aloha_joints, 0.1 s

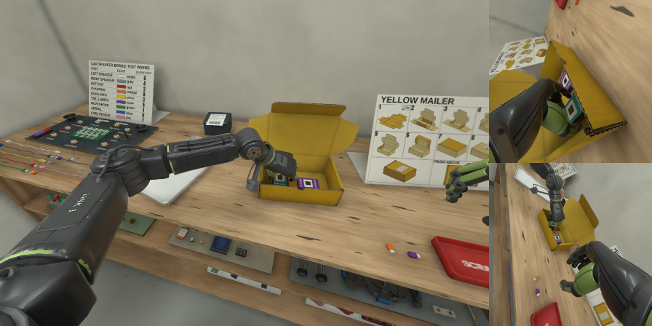R joints 90 83 -61 118 107 -68 -14, 412 -293 220, 20 3 -98, 64 75 16, 37, tips 16 21 125, 20 72 125, 4 72 125, -12 73 122, -27 75 109. L joints 79 30 -83 87 73 -48 -32, 592 39 34, 46 9 -88, -15 99 2, 40, tips 15 -9 125, 15 -85 126, 6 -44 74, -10 -41 64, -22 -40 56. Torso joints 303. Base. Head 16 39. Camera 104 23 483, 75 22 -63, 28 -96 0
[1.385, 0.526, -1.440, 1.524, 1.280, -0.838, -0.554, 0.42, 0.015, -0.009, 0.125, 0.015, -0.085, 0.126, 0.006, -0.044, 0.074, -0.010, -0.041, 0.064, -0.022, -0.040, 0.056, 1.567, 1.455, -1.072, 2.055, 1.867, -1.192, -0.244, 0.38, 0.016, 0.021, 0.125, 0.020, 0.072, 0.125, 0.004, 0.072, 0.125, -0.012, 0.073, 0.122, -0.027, 0.075, 0.109, 0.303, 0.000, 0.000, 0.000, 0.287, 0.679]

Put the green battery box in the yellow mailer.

[1.408, 0.528, -1.464, 1.528, 1.294, -0.827, -0.545, 0.42, 0.015, -0.009, 0.125, 0.015, -0.085, 0.126, 0.006, -0.044, 0.073, -0.010, -0.041, 0.066, -0.022, -0.040, 0.058, 1.567, 1.455, -1.071, 2.055, 1.868, -1.193, -0.244, 0.38, 0.016, 0.021, 0.125, 0.020, 0.072, 0.125, 0.004, 0.072, 0.125, -0.012, 0.073, 0.122, -0.027, 0.075, 0.109, 0.303, 0.000, 0.000, 0.000, 0.287, 0.679]
